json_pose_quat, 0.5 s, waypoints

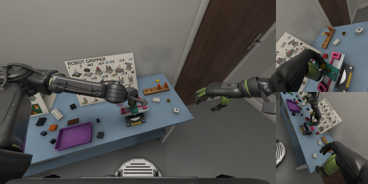R 343 -302 1041, 1 0 -100, 64 77 0, 48, tips 15 16 124, 24 78 125, 7 78 126, -10 40 66, -21 39 59. L 418 28 947, 0 1 -100, -93 36 0, 15, tips 16 -33 123, 24 -62 125, 6 -63 124, -9 -40 63, -21 -39 58. Base. Head 0 49. Camera 100 -2 1406, 66 0 -75, 0 -100 0
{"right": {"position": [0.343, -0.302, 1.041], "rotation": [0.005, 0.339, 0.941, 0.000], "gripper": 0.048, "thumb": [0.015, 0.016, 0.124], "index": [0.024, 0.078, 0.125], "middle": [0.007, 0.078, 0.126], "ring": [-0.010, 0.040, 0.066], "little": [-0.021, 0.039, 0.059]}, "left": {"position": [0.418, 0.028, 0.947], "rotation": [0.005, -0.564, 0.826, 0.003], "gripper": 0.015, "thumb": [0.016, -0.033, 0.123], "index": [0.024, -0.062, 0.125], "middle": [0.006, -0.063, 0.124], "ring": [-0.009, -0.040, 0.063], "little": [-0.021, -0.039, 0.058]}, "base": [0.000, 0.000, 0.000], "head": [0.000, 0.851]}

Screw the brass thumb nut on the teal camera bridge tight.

{"right": {"position": [0.343, -0.302, 1.042], "rotation": [0.003, 0.336, 0.942, 0.001], "middle": [0.007, 0.078, 0.125], "ring": [-0.010, 0.041, 0.066]}, "left": {"position": [0.419, 0.028, 0.947], "rotation": [0.002, -0.233, 0.972, 0.002], "gripper": 0.000, "thumb": [0.018, -0.067, 0.106], "index": [0.020, -0.040, 0.116], "middle": [0.006, -0.047, 0.117], "ring": [-0.009, -0.040, 0.059], "little": [-0.021, -0.039, 0.053]}, "head": [-0.002, 0.850]}
